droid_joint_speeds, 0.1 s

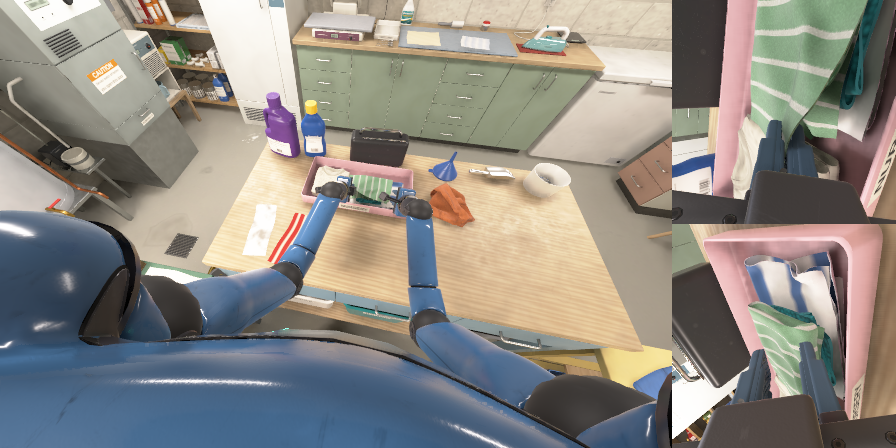R joints -9 15 90 6 -55 93, 686 -95 110, 74 21 -64, -66 1 -75, 28. L joints -10 22 75 3 -47 -86, 725 89 80, 74 -17 -65, -66 1 -75, 6. Torso joints 785. Base. Camera 98 14 797, 52 11 -85, 21 -98 0

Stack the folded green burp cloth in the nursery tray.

[0.00, 0.00, 0.00, 0.00, 0.00, 0.00, 0.70, 0.00, 0.00, 0.00, 0.00, 0.00, 0.00, 0.94, 0.000, 0.000, 0.000, 0.00]
